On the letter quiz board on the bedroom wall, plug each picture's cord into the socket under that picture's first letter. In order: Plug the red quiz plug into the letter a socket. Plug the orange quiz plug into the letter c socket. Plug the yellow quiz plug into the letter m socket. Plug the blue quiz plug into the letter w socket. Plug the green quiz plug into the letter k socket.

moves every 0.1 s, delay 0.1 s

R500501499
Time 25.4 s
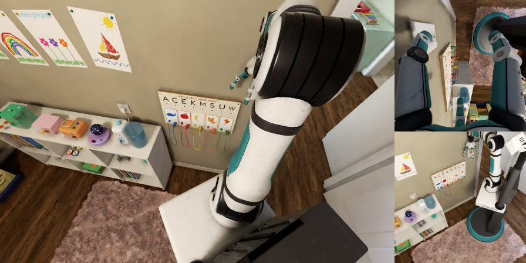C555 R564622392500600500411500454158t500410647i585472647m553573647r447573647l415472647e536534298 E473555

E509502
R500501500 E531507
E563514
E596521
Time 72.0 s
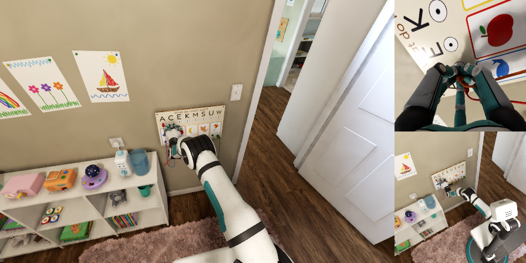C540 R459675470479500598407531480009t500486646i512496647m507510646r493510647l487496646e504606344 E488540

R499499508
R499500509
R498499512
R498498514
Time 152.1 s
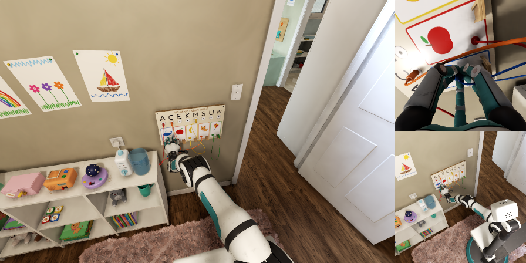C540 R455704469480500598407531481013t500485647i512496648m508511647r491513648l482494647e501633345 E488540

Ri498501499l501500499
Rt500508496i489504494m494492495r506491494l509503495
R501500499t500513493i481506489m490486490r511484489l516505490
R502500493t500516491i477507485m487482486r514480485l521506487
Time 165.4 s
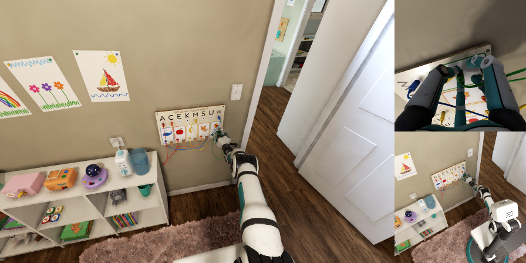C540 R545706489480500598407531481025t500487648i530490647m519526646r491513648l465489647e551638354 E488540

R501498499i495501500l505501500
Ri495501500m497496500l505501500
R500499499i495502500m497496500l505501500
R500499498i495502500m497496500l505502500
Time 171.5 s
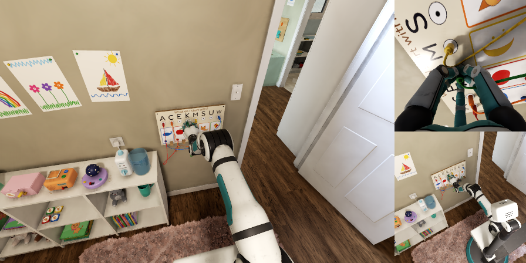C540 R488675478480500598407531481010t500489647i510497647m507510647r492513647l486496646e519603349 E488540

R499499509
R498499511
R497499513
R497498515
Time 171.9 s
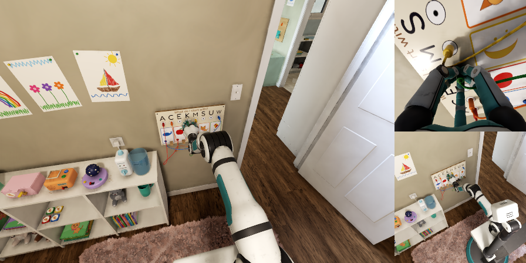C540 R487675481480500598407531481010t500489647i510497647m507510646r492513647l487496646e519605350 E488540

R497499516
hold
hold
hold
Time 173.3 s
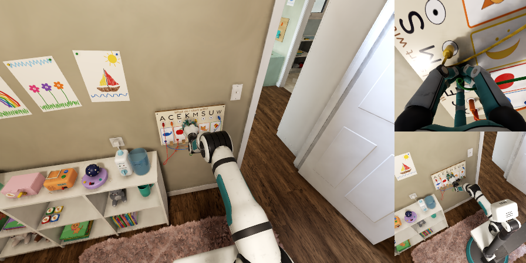C540 R487675481480500598407531481010t500489647i510497646m507510646r492512647l486496646e519605350 E488540

R500499498
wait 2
R500500497t500513492i482505488m490486489r512483487l517505489
Rt500497497i499500496m500499496r502497495l502501496
R501500496t500481500i519494500m511515500r490512499l484495500
R501500495t500477499i525492500m515520500r486518499l478493500
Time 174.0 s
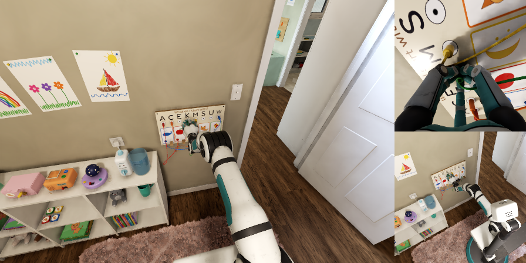C540 R487675481480500598407531481012t500486646i512496646m508511645r491513646l485495646e519605349 E488540

R502500492t500474501i526491501m515521502r485520501l477493502
R503500490t500480499i515495501m509512501r491512501l487496501
R505500484t500486499i506498500m503505500r497505500
R506500476m500501500
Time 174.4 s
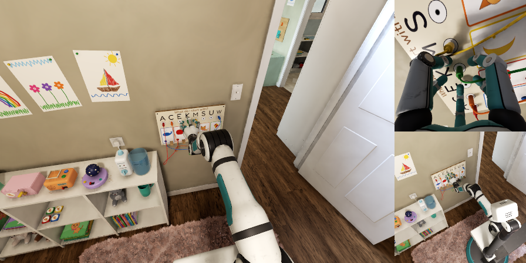C540 R488675478480500598407531481060t500461646i535488646m522530646r478530646l464488647e519603349 E488540

R508501465t500496500
R509503456t500500501
R510509451t500504501
R510517452t500507501l501500500
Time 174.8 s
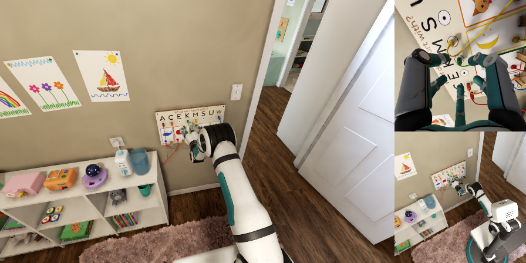C540 R491675461480500598407531481066t500454646i536488646m522531646r478531646l463488647e520594346 E488540

R509523458t500507501
R508525466
R506522476
R503515486t500501500
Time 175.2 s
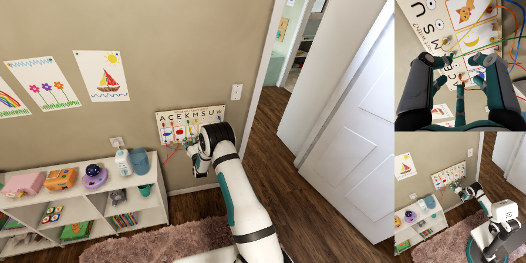C540 R495685445480501598407531481061t500461647i536488646m522531646r478531646l464488647e519592345 E488540

R502508493
hold
hold
hold
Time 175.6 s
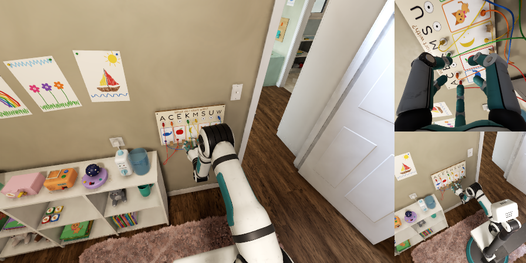C540 R495687442480500598407531481060t500462647i536488646m522531646r478531646l464488647e518594346 E488540

hold
hold
hold
R501500500
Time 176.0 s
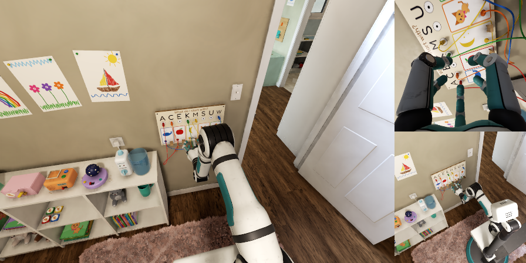C540 R495687442480500598407531481060t500462647i536488646m522531646r478531646l464488647e519594346 E488540

hold
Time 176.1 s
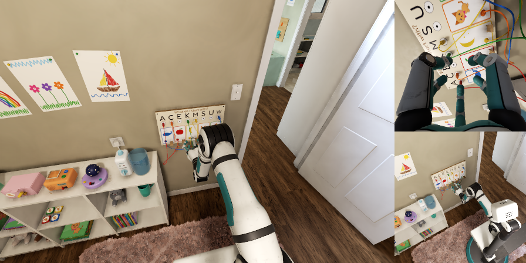C540 R495687442480500598407531481060t500462647i536488646m522531646r478531646l464488647e518594346 E488540

hold
hold
hold
hold
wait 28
done
